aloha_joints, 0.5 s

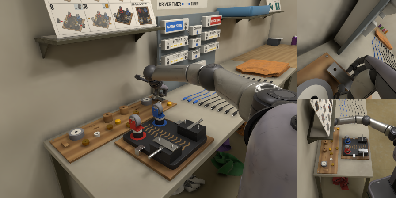R joints 92 61 76 46 -120 -77 103, 516 -603 9, 18 -6 -98, -31 -95 0, 20, tips 13 16 90, 14 62 91, 5 36 62, -8 34 55. Torso joints 703. Base. Camera 153 268 426, 40 -82 -40, -91 -42 -5
[1.604, 1.062, 1.334, 0.800, -2.089, -1.337, 1.801, 0.25, 0.013, 0.016, 0.090, 0.014, 0.062, 0.091, 0.005, 0.036, 0.062, -0.008, 0.034, 0.055, 0.703, 0.000, 0.000, 0.000]

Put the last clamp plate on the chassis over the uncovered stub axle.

[1.600, 1.060, 1.332, 0.798, -2.087, -1.333, 1.804, 0.15, 0.014, 0.021, 0.090, 0.014, 0.054, 0.092, 0.005, 0.037, 0.063, -0.009, 0.034, 0.055, 0.703, 0.000, 0.000, 0.000]
